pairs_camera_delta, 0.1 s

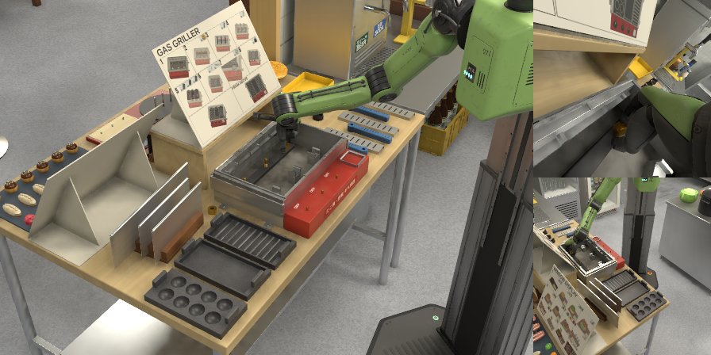R 58 -103 2038, 1 80 61, 20 -60 78, 20, tips 15 22 124, 15 71 125, 6 43 74, -10 40 66. Base. Camera 2008, 0 -80 -60

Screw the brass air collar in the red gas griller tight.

position x=+2 y=-1 z=+0 rotation rx=+0.0 ry=-7.5 rz=-5.0 grip=-1 thumb thumb_x=+0 thumb_y=+0 thumb_z=+0 index index_x=+0 index_y=+0 index_z=+0 middle middle_x=+0 middle_y=+0 middle_z=+0 ring ring_x=+0 ring_y=+0 ring_z=+0 | base forward=+0 left=+0 turn_left=+0.0
